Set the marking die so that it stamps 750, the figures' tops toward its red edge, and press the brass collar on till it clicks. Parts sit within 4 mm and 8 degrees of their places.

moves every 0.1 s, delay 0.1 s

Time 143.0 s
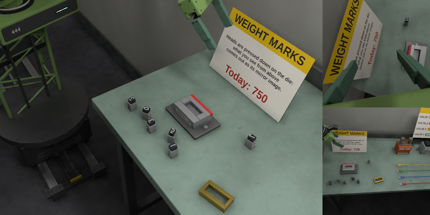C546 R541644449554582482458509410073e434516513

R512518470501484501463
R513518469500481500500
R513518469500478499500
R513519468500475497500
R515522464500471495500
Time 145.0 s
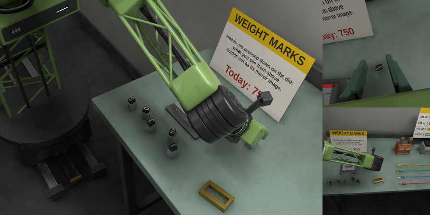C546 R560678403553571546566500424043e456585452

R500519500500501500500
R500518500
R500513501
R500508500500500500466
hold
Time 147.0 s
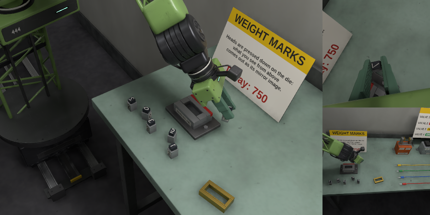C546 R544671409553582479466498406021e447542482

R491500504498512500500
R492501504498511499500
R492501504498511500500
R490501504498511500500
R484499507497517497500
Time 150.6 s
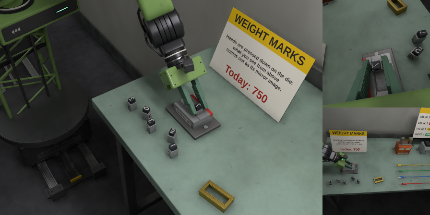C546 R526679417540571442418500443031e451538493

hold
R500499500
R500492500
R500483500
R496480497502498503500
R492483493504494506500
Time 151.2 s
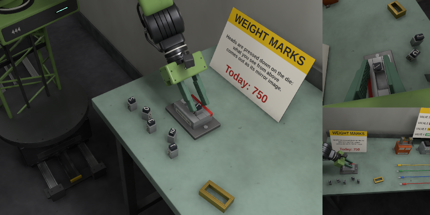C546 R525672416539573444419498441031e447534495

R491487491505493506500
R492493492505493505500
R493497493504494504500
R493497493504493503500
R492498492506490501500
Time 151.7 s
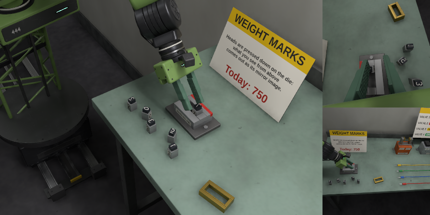C546 R521669412540580456429498430031e440531491

R491499491506489500500
R492500492503491499500
R494500494500493499500
R494500494498494499500
R494500494498494498500
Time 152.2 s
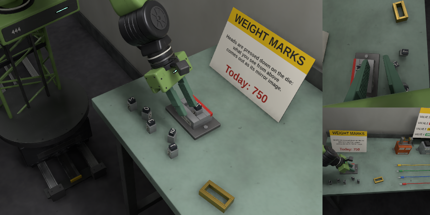C546 R517669408547581465440500420031e435531485

R493501493498492497500
R491501491498491496500
R491503490498490495500
R492505490497490494500
R493510491496491494500
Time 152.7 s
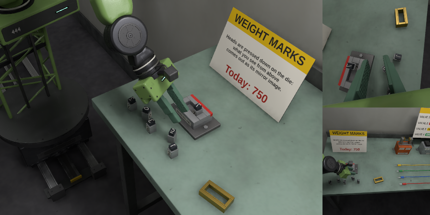C546 R513670403558576470453501412031e429532478

R495513495496493495500
R498513497497495496500
R500509499
R500505500499499499500
hold
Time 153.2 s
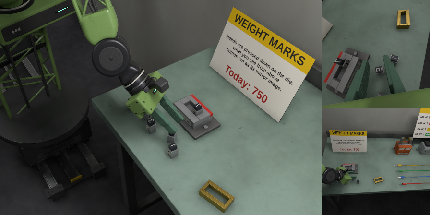C546 R512675402565571472460499408031e429537473

hold
hold
R500508500501500500500
R500516501
R501520500
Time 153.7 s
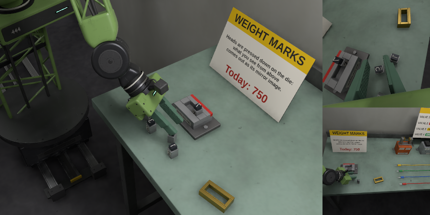C546 R511679402565571472460500408031e430539471

R500518501
R500514500
R500508500500499500469
R500503500
hold
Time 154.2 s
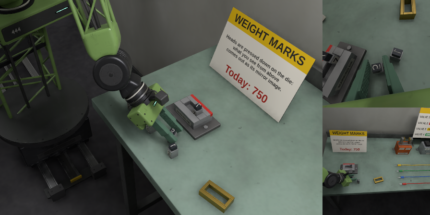C546 R512685402565571473461500408022e432543468

hold
R500499500
R500493501499499500500
R501485502499495499500
R502481504498487498500
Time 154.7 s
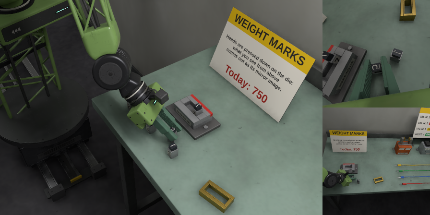C546 R512682402566570474464499407021e431541469

R502482506496479498500
R503484509496474498500
R503486511497471498500
R503489513498469498500
R503490516499467498500
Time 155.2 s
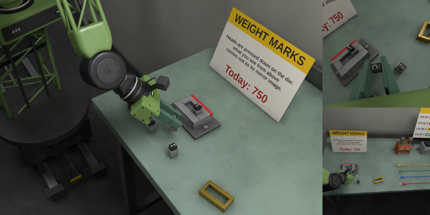C546 R513674407574567504512493401021e425541465

R503491517499465499500
R502493517499464500500
R502496517499464500500
R501498517499464501500
R501499516498463502500
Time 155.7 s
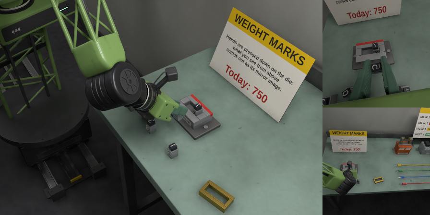C546 R514670417556568548570491430021e430551458

R501500515498463502500
R501501515499464502500
R500501515499464502500
R501501515499463503500
R501501514499463503500
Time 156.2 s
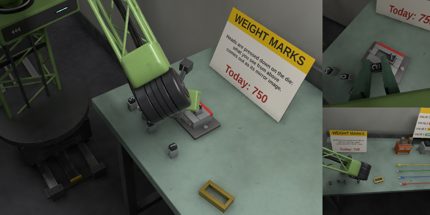C546 R514670425511571569599493491021e445565457

R502501514500464503500
R503501513500465504500
R505504511500469504500
R506506508500474503500
R505506503500482502500
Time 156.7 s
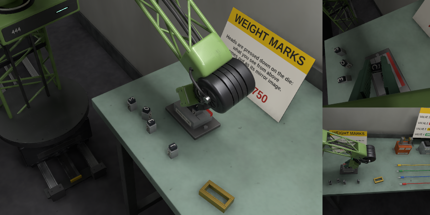C546 R516672430467571562587499549021e462576464

R504507499500490502500
R503505497500495501500
hold
hold
hold
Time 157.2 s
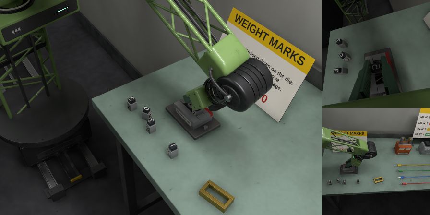C546 R517674430460571558582500557021e466581465

hold
hold
hold
R500500499
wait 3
R500501500
R501502499
R501504499
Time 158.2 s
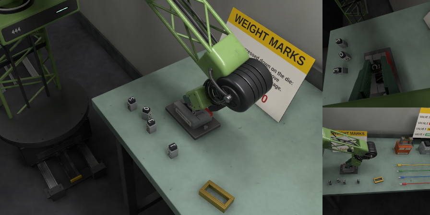C546 R517674430460571558582500557021e466581464

R501505500
R500505500
R501504499
R501505499
R501505499
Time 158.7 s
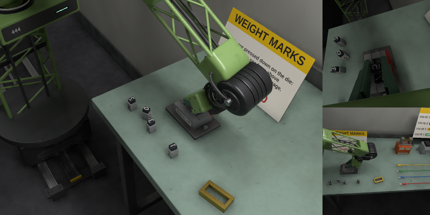C546 R517677429460571558582500557021e467583464

R501504499
R500504500
R500503500
hold
hold
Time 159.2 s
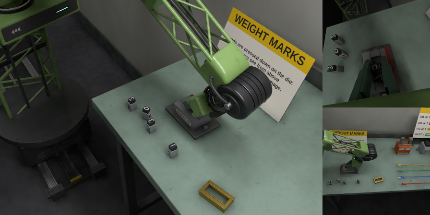C546 R518679429459571558582500557021e467584463

R500501500500501500510
hold
hold
hold
R500498500500499500500
R499491500500497499500
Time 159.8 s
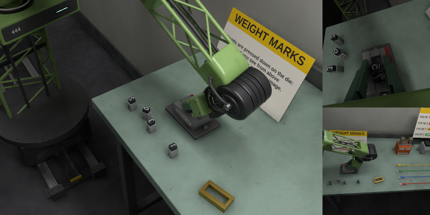C546 R518679429460571558583500556031e467584463

R497485499499492499500
R488484497498481500500
R482489497498471500511
R480493496498466500500
R480495495498465501500
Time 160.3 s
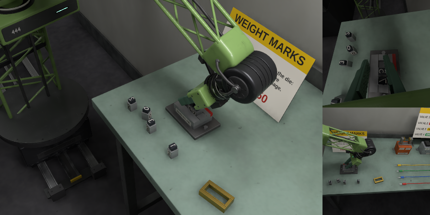C546 R511672427442573537554501584040e469576472

R481498495498464501500
R483498495498464501500
R484498496498464501500
R485500495499464501500
R485499495499464501500
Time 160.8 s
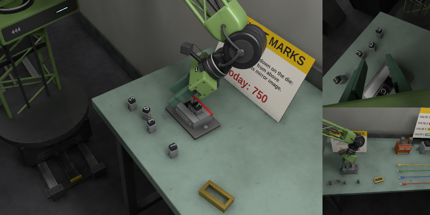C546 R502672425431572495496503600042e468560486

R486500495499464501500
R485500496499465501500
R485500496499465502500
R484500496500465502500
R484502497501467501500
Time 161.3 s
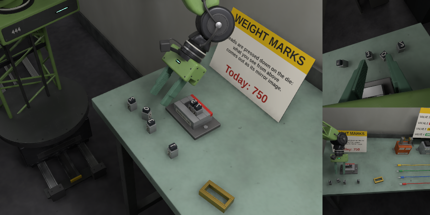C546 R493672422450570449430503572042e460542498

R485505498502473501500
R488507498502479501500
R493508499501487500500
R497508500501494500500
hold
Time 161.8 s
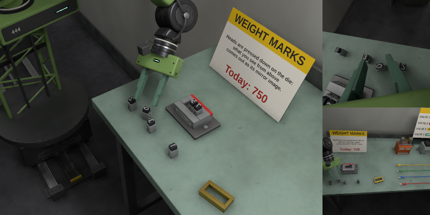C546 R487675421469571437411500545042e453536499

R500501500500499500500
hold
hold
R500508500500502500500
R500516500500503500491
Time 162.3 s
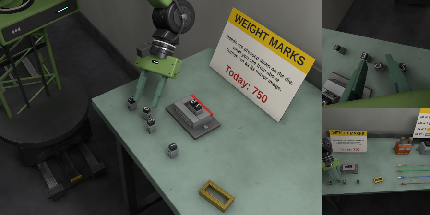C546 R487676421469571436410500544042e454537499

R500520499500503500500
R500518500
R500513500500501500500
R500509500500501500467
hold
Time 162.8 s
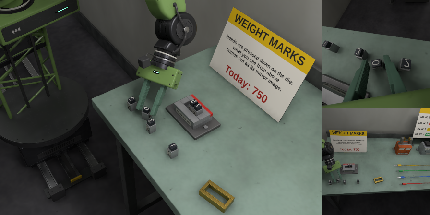C546 R487685421467571438412500547031e458543496

hold
hold
R500498500500499500500
R501490500500497500500
R503479501499494499500
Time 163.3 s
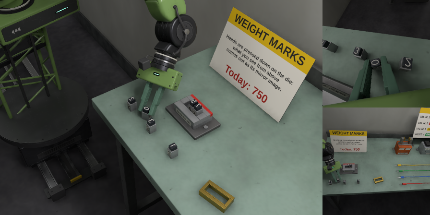C546 R487684421468571437411500546021e457541496

R511471502499483499500
R520469503498472499500
R525476505498468499500
R528487507499469499500
R529495507500471500500
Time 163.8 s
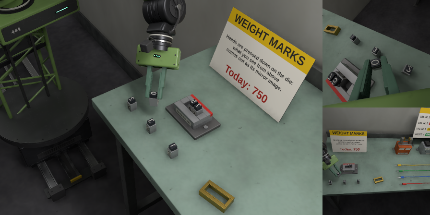C546 R497671423497569428400502506021e448529504

R529498508500472500500
R530500507501473500500
R530501506501474501500
R527503505501477501500
R524505503501482501500
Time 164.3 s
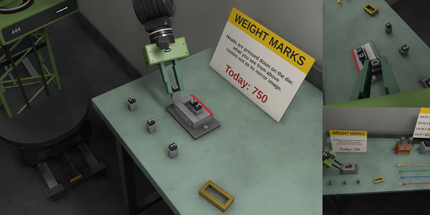C546 R513671426531570436410501457021e445528502

R518507499500488500500
R511508496500494500500
R505506497
R502502499500499500500
hold
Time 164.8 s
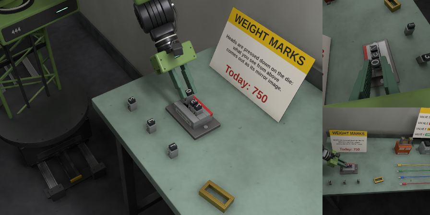C546 R520674426540571442417500444021e446530499

hold
hold
R500501499
R501503498
R501504498
R501504499
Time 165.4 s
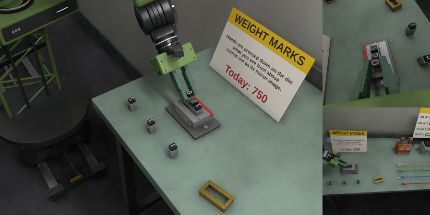C546 R520675425540571442418500443021e447531498

R500504499
R500505500
R500505500
R500505500
R500505500
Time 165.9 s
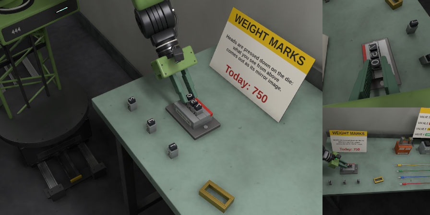C546 R520678425540571442418500443021e448533497

R500504500
R500503500
hold
hold
R500500500500500500510
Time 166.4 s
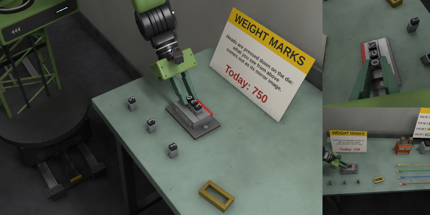C546 R520679425540571442418500443021e449534497

hold
hold
hold
hold
R500493500
R500484499
